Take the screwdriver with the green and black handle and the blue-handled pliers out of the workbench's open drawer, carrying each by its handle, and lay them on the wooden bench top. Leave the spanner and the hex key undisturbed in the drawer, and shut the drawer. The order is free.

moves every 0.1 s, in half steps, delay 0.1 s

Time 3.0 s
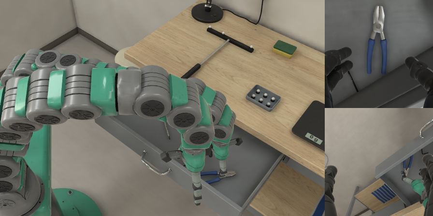C549 R523722376500600500476500597126t500425646i512574647m488574647e462636373 L557789428506600498520497402082t500550646i512451647m488451647e494712452

hold
hold
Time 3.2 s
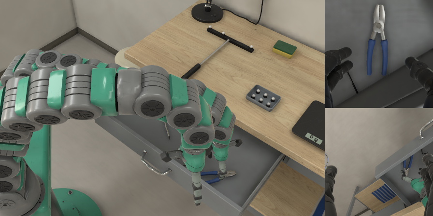C549 R523722376500600500476500597126t500425646i512574647m488574647e462636373 L557790428506600498520497402082t500550646i512451647m488451647e494713452

L500502500t500498500
L494514499t500494500i500504500m500504500
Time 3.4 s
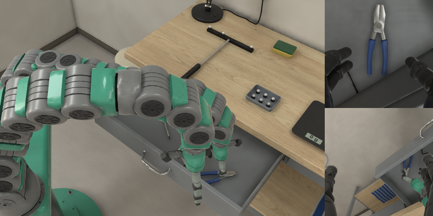C549 R523722376500600500476500597126t500425646i512574647m488574647e462636373 L557790428506600498520497402082t500550646i512451647m488451647e494713452

L487528499501500503500
L479546499503500507500t500497500i500504500m500504500
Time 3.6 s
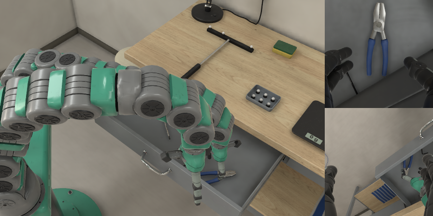C549 R523722376500600500476500597126t500425646i512574647m488574647e462636373 L556792428506600498520497402077t500546646i512453647m488453647e494712452

L475562499504500509500i500504500m500504500
L482564498
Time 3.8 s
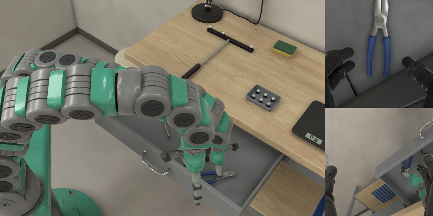C549 R523722376500600500476500597126t500425646i512574647m488574647e462636373 L553798428503600500520499402073t500545646i512455647m488455647e494714451

L491558499501500503500t500499500
L498540499t500487499i500511499m500511499
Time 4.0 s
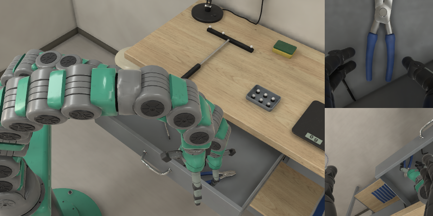C549 R523722376500600500476500597126t500425646i512574647m488574647e462636373 L551805428501600500520500402071t500545646i512457647m488457647e494718450

L501524498t500496500i500503500m500503500
L503510499500500500500t500489499i500509499m500509499
